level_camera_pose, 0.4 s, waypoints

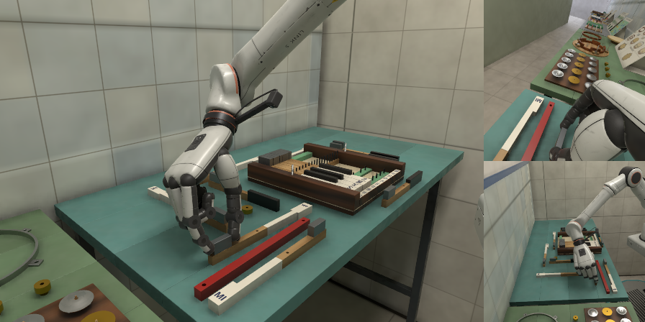R -41 306 515, 24 94 -25, -72 0 -70, 19, tips 21 37 177, 21 94 178, 9 61 102, -14 57 90, -30 56 81. Base. Camera 350, 0 31 95, 100 1 0
R490577379524594475428500430019t500500500i500500500m500500500r500500500l500500500 B500500500

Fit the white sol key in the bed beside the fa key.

R490574379524594475428500430004t501509498i501492498m500500493r500501494l501502495
